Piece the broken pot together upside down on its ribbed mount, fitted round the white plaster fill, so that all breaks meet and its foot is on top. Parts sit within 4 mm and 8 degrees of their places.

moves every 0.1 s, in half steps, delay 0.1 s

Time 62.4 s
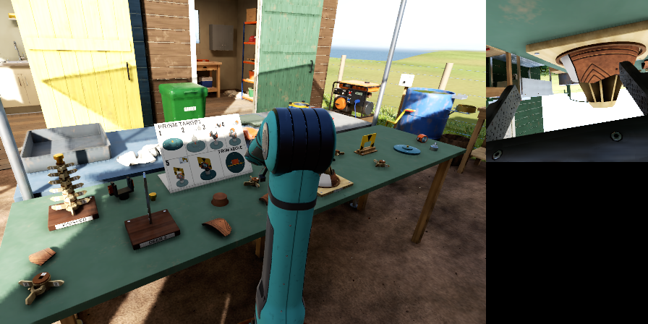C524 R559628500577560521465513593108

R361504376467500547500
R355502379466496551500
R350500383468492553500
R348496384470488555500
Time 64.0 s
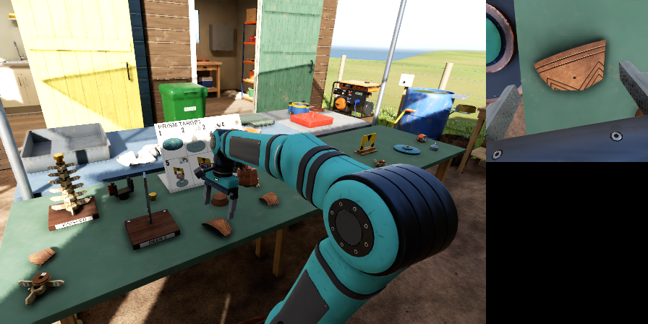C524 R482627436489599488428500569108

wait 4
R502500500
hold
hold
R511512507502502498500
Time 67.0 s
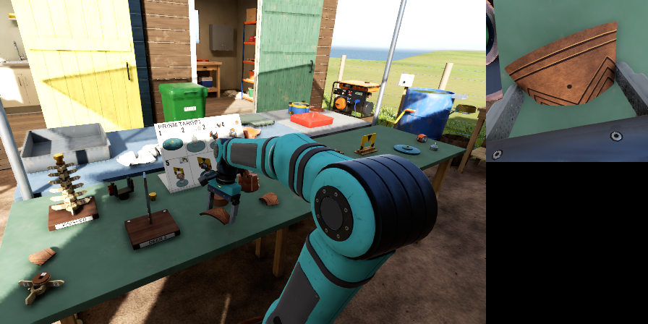C524 R483631443487598487419497559099

R460408538497406530500
R458414538498404532500
R460418538500404536500
R462420538502406538500
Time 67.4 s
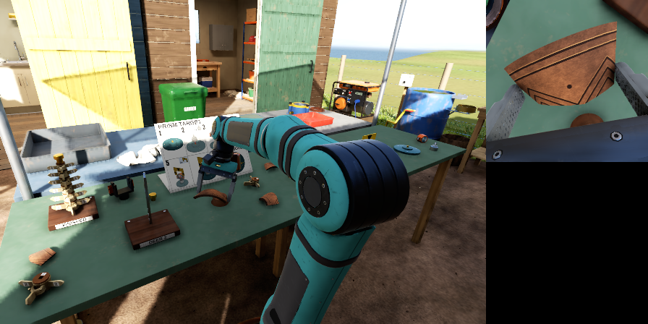C524 R476617449481595477402482510099

R463422540505408543500
R463426540507410543500
R468430537507414543500
R470436533507422541500
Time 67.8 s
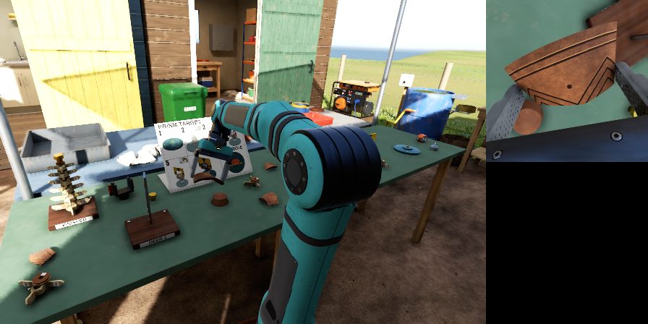C524 R470605455473591468416461461099

R479448526506436535500
R484460520507454527500
R491474511504472517500
hold
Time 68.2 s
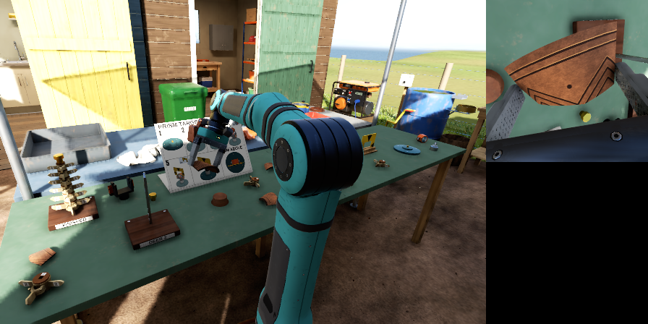C524 R467598459469587462439451437099

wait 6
R500498496
hold
hold
B499498500
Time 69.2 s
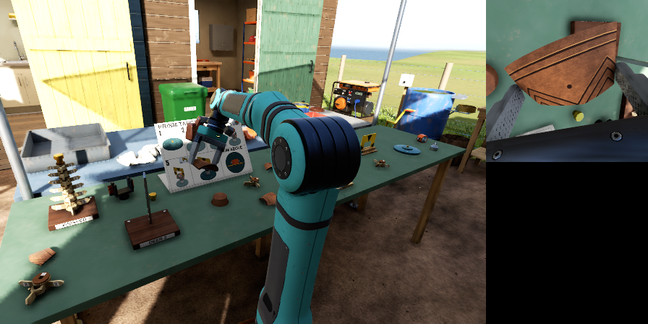C524 R467598459469587461441450436099

B497494500
B494487500
B491479500
B488471500
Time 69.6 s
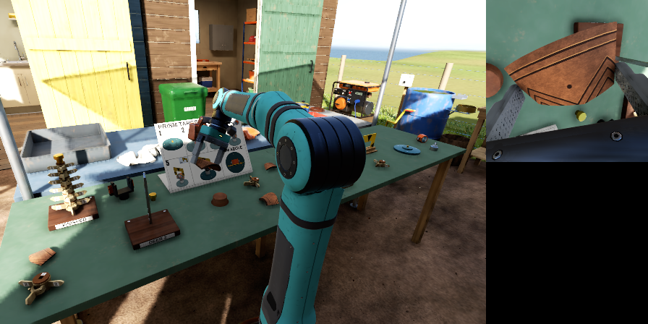C524 R471598461469587461441451436099

B485465500
B482459500
B479454499
B477448499
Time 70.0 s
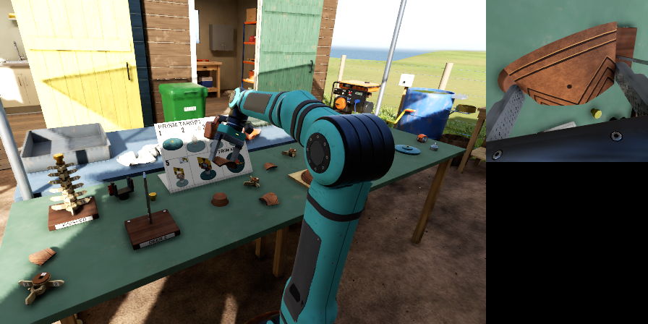C524 R488598468469587461441451436099

B475443500
B473439500
B472437499
B471435499
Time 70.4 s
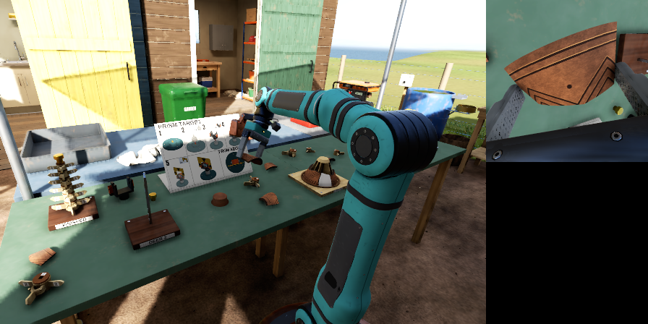C524 R514598478469587461441450436099

B470433500
B469431500
B470431499
B470432499
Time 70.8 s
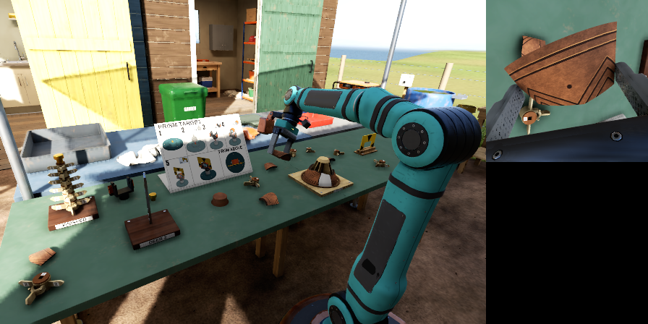C524 R543598490469587461441450436099

B471434500
B472436500
B473439500
B475443499
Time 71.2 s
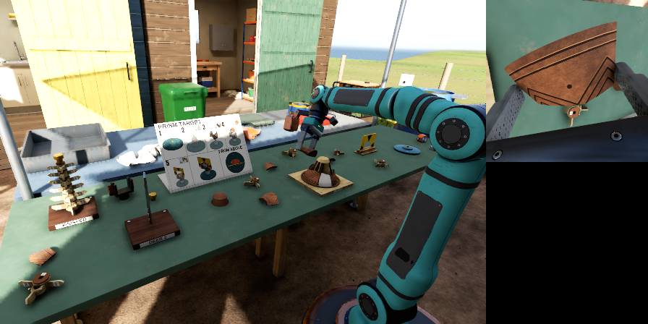C524 R570598501469587461441450436099

B477448499
B479453500
B481458500
B484465500
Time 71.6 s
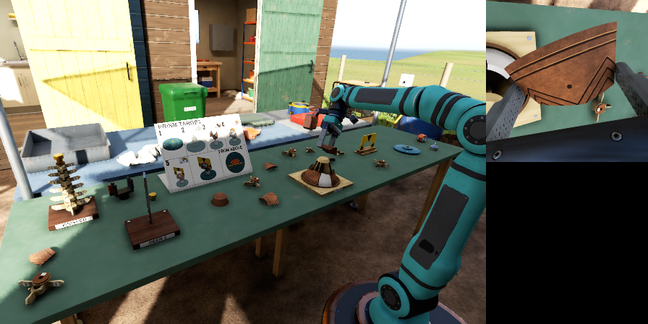C524 R591598509469587461441450436099

B488472500
B491478500
B494485500
B497493500
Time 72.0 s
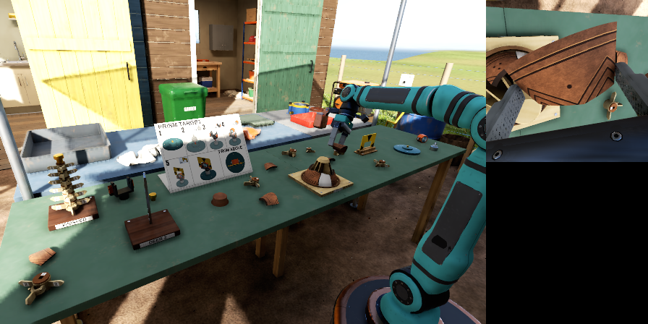C524 R601598514469587461441450437099

hold
hold
hold
hold
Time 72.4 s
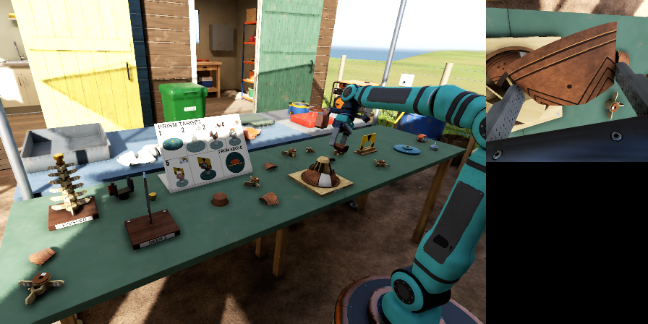C524 R601598513469587462441450436099

R500472500
R502450504500494504500
R507456529502474520500
R514484554502452540500
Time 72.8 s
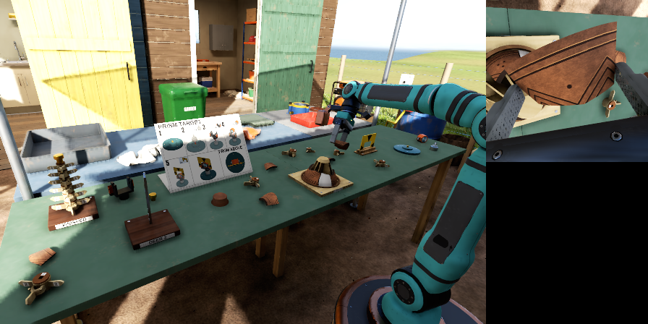C524 R601592515468586461445449434099

R522528577503436559500
R530562590508430569500
R538582591514432576500
R544592589519436583500
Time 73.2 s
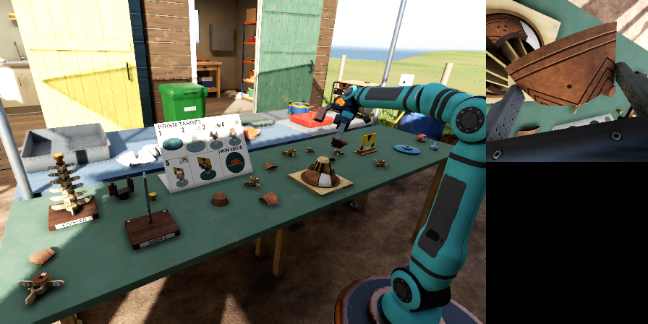C524 R605600528456574449492441420099

R549598584525442585500
R549602580530448588500
R543604567535458584500
R531602550534466576500
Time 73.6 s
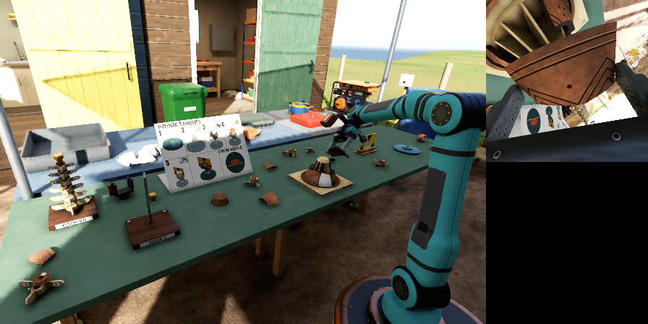C524 R612616542440556443542462418099

R510586521526478553500
R490564497517488530500
R483538486
hold
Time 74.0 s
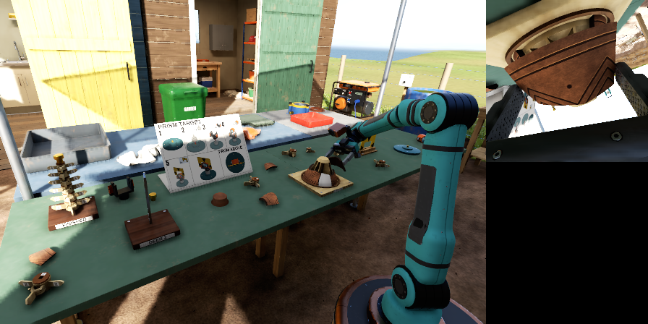C524 R612628544433548443557483419099

hold
hold
hold
R489500491495500508500
R477504485490498513500
